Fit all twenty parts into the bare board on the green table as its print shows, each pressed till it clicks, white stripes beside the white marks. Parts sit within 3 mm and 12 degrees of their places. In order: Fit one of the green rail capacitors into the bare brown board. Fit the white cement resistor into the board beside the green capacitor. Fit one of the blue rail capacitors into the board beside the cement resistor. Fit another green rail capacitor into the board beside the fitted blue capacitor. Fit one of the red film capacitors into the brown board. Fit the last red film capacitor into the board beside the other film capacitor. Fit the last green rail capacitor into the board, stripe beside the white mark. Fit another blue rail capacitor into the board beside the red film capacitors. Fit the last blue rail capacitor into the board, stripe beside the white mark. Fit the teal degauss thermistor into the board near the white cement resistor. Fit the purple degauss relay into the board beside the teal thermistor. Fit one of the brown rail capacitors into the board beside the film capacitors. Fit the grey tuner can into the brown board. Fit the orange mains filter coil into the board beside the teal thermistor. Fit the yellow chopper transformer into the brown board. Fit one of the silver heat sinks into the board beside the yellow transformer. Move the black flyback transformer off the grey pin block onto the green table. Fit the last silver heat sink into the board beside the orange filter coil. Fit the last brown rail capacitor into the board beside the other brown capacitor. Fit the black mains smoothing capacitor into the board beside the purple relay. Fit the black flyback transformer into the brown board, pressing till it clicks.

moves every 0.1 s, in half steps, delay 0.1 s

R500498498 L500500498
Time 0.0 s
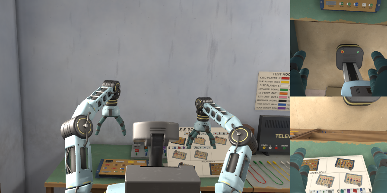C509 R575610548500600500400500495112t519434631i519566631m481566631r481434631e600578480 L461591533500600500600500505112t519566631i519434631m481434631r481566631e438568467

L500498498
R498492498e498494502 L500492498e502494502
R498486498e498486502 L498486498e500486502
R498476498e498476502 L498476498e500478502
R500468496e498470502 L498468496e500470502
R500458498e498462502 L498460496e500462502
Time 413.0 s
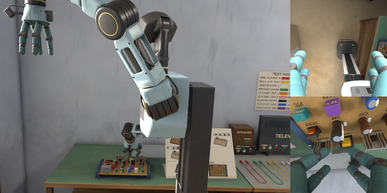C509 R485646605510582556401500516032t518476631i519524631m481524631r481476631e551586549 L415497443500600500495500600112t519566631i519434631m481434631r481566631e481474420

R490474555487454502500t500491500i500509500m500509500r500491500
R488478561486454501500
R489482564487454499500
R488486565487454499500i500502500
R488488565488454497500e508466571
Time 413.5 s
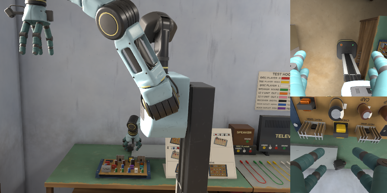C509 R482641616493587548401501485049t518467631i519532631m481532631r481468631e556580563 L416497443500600500495500600112t519566631i519434631m481434631r481566631e481474420

R487492567488454497500e499478558
R489494568489456495500e490488550
R489494568490456496500e485494547
R488494570490454496500e481496547
R488494570490454496500e473500547
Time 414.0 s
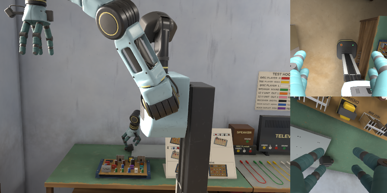C509 R479640629482591537411501455049t518467631i519533631m481533631r481467631e556576576 L416497443500600500495500600112t519566631i519434631m481434631r481566631e481474420

R488496570491454495500e468502548
R488498570493454493500e463504548
R489498568493454493500e461496556
R488498565493454493500
R489498564494454491500
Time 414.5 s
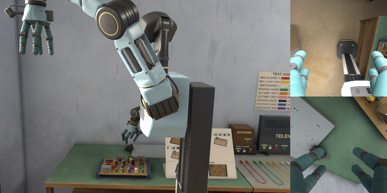C509 R476640643476594523430500428049t518467631i519533631m481533631r481467631e550576586 L416497443500600500495500600112t519566631i519434631m481434631r481566631e481474420

R489500564495454492500
R488500565496454491500
R490502566496454491500
R489502568496456491500
R490502569498456492500
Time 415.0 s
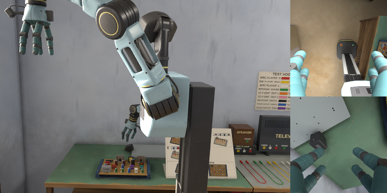C509 R473640655476596512454500411049t518467631i519533631m481533631r481467631e540571599 L416497443500600500495500600112t519566631i519434631m481434631r481566631e481473420

R491500567500462493500
R493500561500466493500
R496500549501474494500
R499498537500480496500
hold
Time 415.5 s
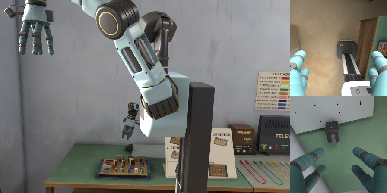C509 R470641670480598503482499402049t518467631i519533631m481533631r481467631e526567608 L416497443500600500495500600112t519566631i519434631m481434631r481566631e482473420

hold
R503498502
hold
hold
hold
R501504498 L504504498
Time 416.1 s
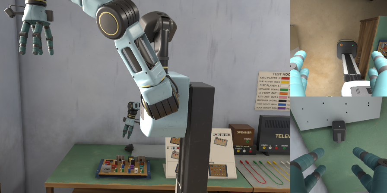C509 R470641673480598502487500401049t518467631i519533631m481533631r481467631e522566610 L416497443500600500495500600112t519566631i519434631m481434631r481566631e482473420

R501516498e500518500 L504518498e499518502
R502534497e500536500 L504536498e499538502
R502550497e500552500 L502552497e497554501
R501556498e497558501 L502558497e498558499
R501554498e499556502 L502554497e499556502
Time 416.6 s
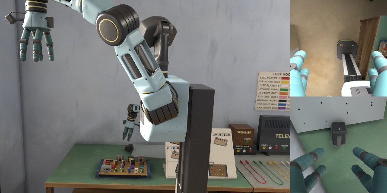C509 R470647672480598503487500401049t518467631i519533631m481533631r481467631e522571610 L416503443500600500495500600112t519566631i519434631m481434631r481566631e482478420

R501540498e502546501 L504542498e498548503
Le499530506
hold
hold
hold
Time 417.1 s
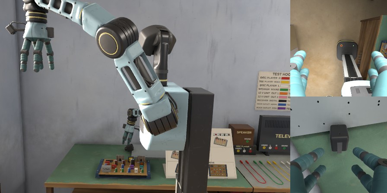C509 R470654673480598502487500401049t518467631i519533631m481533631r481467631e522579610 L416509443500600500495500600112t519566631i519434631m481434631r481566631e482486420

R499512497503498499500 L502500497
R495524497
R496536495504498500500
R498540496506498499500
R499538497506498499500
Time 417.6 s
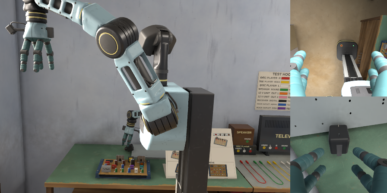C509 R469658672481598504488501401049t518467631i519533631m481533631r481467631e521580610 L416509443500600500495500600112t519566631i519434631m481434631r481566631e482486420

R501534498506498499500
R499526497
R502520497
R501510498502500501500
hold
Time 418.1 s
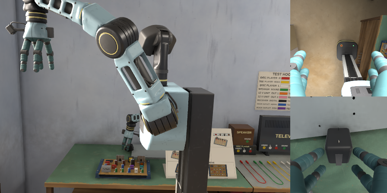C509 R469664672481598506489504401049t518467631i519533631m481533631r481467631e518582609 L416509443500600500495500600112t519566631i519434631m481434631r481566631e482486420

hold
Rt500504500i500496500m500496500r500504500
Rt500503500i500495500m500495500r500505500
Rt500503500i500497500m500497500r500503500
R502498497t500503500i500495500m500495500r500504500
Rt500504500r500504500
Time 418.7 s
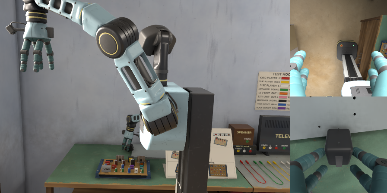C509 R469665672481598506489504401043t518470631i519529631m481529631r481471631e518583609 L416509443500600500495500600112t519566631i519434631m481434631r481566631e482486420

Rt500504500i500495500m500495500r500504500
Rt500504500i500495500m500495500r500504500
Rt500504500i500495500m500495500r500504500
Rt500499500i500500501m500496500r500504500
Rt501500500i500499500m500499500r500501500
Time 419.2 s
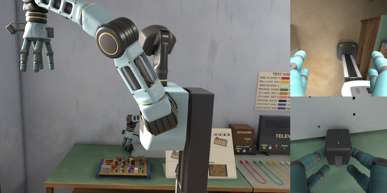C509 R469665672481598507489504401034t518475631i519525631m481524631r481475631e518583609 L416509443500600500495500600112t519566631i519434631m481434631r481566631e482486420

R501498498t500504499i500494498m500496499r500504499
Rt500506499i500490497m500493498r500506498
hold
Rt500506499i500491498m500495499r500505499
Rm500497499
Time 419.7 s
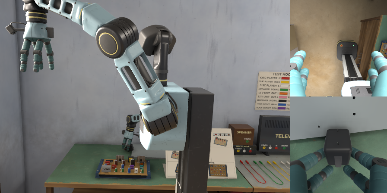C509 R469665672481598506489504401032t518475631i519523631m481516629r481483629e518583609 L416509443500600500495500600112t519566631i519434631m481434631r481566631e482486420

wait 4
R502496497
hold
hold
hold
R502492497
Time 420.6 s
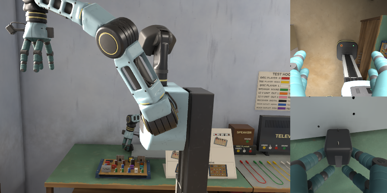C509 R469665672481598507489504401032t518476631i519524631m481514629r481485629e519583609 L416509443500600500495500600112t519566631i519434631m481434631r481566631e482486420

R504488498
R507482497
R507480497
R509478496497500501500
R511476497
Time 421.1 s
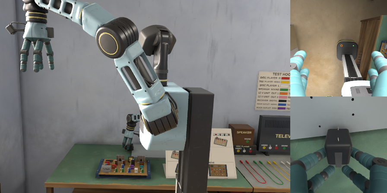C509 R469663672481598507489504401032t518476631i519524631m481514629r481485629e520582609 L416509443500600500495500600112t519566631i519434631m481434631r481566631e482486420

R514474497497498501500
R515476498497498501500
R517476496
R518478497496500500500
R517478496
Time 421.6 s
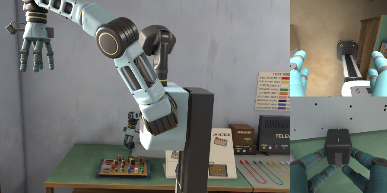C509 R472659672480598504489502401032t518476631i519524631m481514629r481485629e523580609 L416509443500600500495500600112t519566631i519434631m481434631r481566631e482486420

R514476497
R512476496
R511476497
R509478496
R507480497
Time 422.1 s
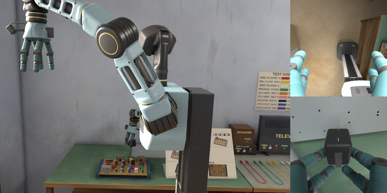C509 R474654671481598503489501401032t518476631i519524631m481514629r481485629e526579609 L416509443500600500495500600112t519566631i519434631m481434631r481566631e482486420

hold
R504490498
hold
hold
hold
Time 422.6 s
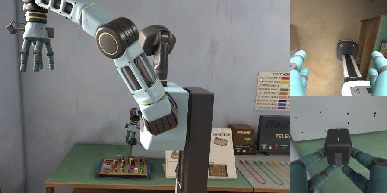C509 R475652671481598503489501401032t518476631i519524631m481514629r481485629e528578609 L416509443500600500495500600112t519566631i519434631m481434631r481566631e482486420

hold
R501488498e496486502 L502490497e500488500
R501470498e496470502 L502472497e500472500
R501452498e496452502 L502454497e499454502
R502442497e497444501 L505444496e499446502
R502442497e497444501 L505446496e500444500
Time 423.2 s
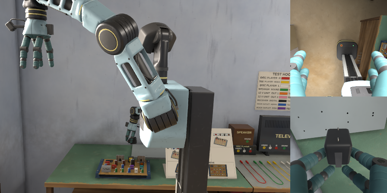C509 R475649671481598503489501401032t518476631i519524631m481514629r481485629e528575609 L415506443500600500495500600112t519566631i519434631m481434631r481566631e481483420

R502454497e496456502 L505458496e500456500
L502476497
hold
hold
hold
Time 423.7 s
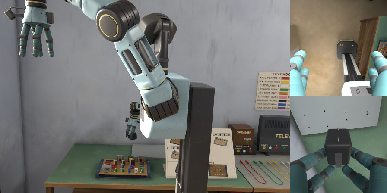C509 R475641671481598503489501401032t518476631i519524631m481514629r481485629e528567609 L416498443500600500495500600112t519566631i519434631m481434631r481566631e482475420

L504498498
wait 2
R496494495499498502500
R486494492498498503500i499492498m500501500r500499500
R470494484
R456494475499498506500
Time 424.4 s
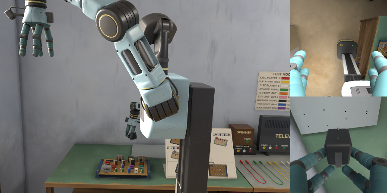C509 R474641671480598502490500401032t518476631i519524631m481514629r481485629e528567609 L416498443500600500495500600112t519566631i519434631m481434631r481566631e481475420

R441492466501498510500
R428492456502498513500
R419490448502496515500
R413492439501496517500
R412492434500496519500
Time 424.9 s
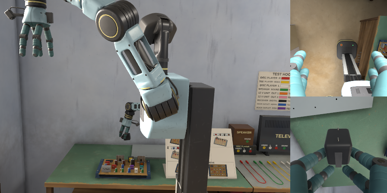C509 R463640665475597502491500400032t518476631i519524631m481515629r481484629e527569608 L416498443500600500495500600112t519566631i519434631m481434631r481566631e481475420

R413492428502496520500
R418492424501496522500
R420494420501494522500
R425496416500494523500
R430500412501494524500i499492498
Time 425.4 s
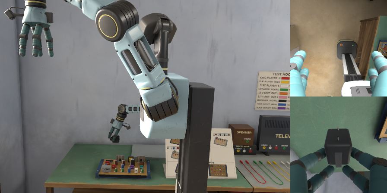C509 R444639650461592502494500400032t518476631i519524631m481515629r481484629e527574605 L415498443500600500495500600112t519566631i519434631m481434631r481566631e482475420

R434504408500494526500i499492498
R438508406500494526500i499492498
R441510405500494526500i499492498
R445514403500494526500i499492498
R451520409500496523500i499492498
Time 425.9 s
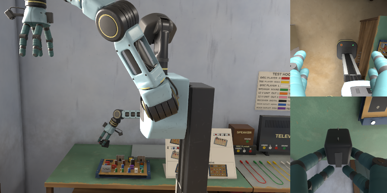C509 R430641632446584501498500400032t518476631i519524631m481515629r481484629e528580599 L416498443500600500495500600112t519566631i519434631m481434631r481566631e482475420

R456526414501496522500i499492498
R464530429500496519500i499492498
R473530441499496516500i499492498
R481524455i499492498
R489518468500498507500i499492498
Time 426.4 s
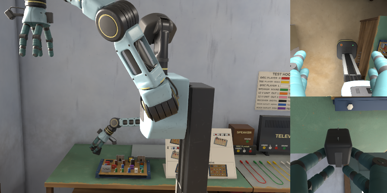C509 R421646616434575499501500400032t519476631i519524631m481515629r481484629e527587591 L416498443500600500495500600112t519566631i519434631m481434631r481566631e482475420

R494510480i499492498
Ri499492498
R500500496i499492498
Ri498492498
Ri498492498
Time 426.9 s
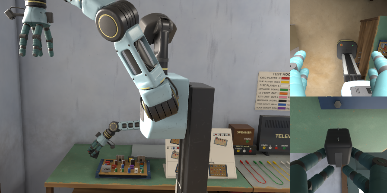C509 R419649612432573499502500400032t519476631i519524631m481515629r481484629e527589589 L416498443500600500495500600112t519566631i519434631m481434631r481566631e482475420

Ri498492498
R503500495i498492498
R504504490i498492498
R504512482i498492498
R505520473i498492498
R506524468i498492498
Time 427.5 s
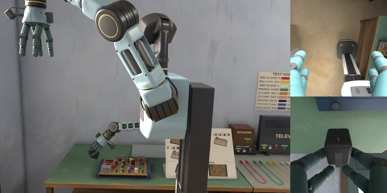C509 R419650610432573499502500400032t519476631i519524631m481515629r481484629e527589588 L416498443500600500495500600112t519566631i519434631m481434631r481566631e482475420

R507524466i498492498
R507520469i498492498
R507514476i498492498
R506508483i498492498
R504504490i498492498
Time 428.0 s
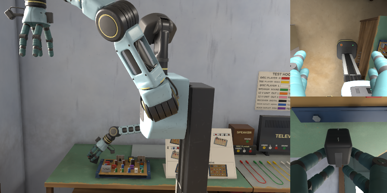C509 R420655605432573499502500400032t519476631i519524631m481515629r481484629e527591585 L416498443500600500495500600112t519566631i519434631m481434631r481566631e482475420

Ri498492498
Ri498492498
Ri498492498
Ri498492498
Ri498492498
R507498497i498492498
R513498498i498492498
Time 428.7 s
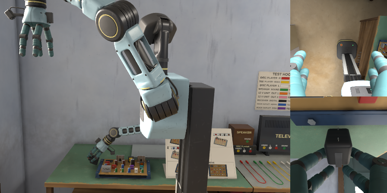C509 R420656604432573499502500400032t519476631i519524631m481515629r481484629e527591584 L416498443500600500495500600112t519566631i519434631m481434631r481566631e482475420

R514498499i498492498
R514498499i498492498
R513496498i498492498
R510494499i498492498
R510492499i498492498
